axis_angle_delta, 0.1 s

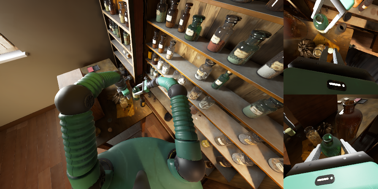R 653 -11 103, 12 80 -59, 99 -15 0, 75. L 541 54 184, 7 -17 -98, -90 -44 1, 21. Base. Camera 105 -8 847, 55 -6 -83, -11 -99 0

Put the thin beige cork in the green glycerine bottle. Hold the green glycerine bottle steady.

right position: 0.0 0.0 0.0; rotation: -0.89 -0.19 -0.42 0.1; gripper: 7.0
left position: 4.8 -3.0 1.3; rotation: -0.34 -0.94 0.10 0.5; gripper: 1.0
base: 0.0 0.0 0.0
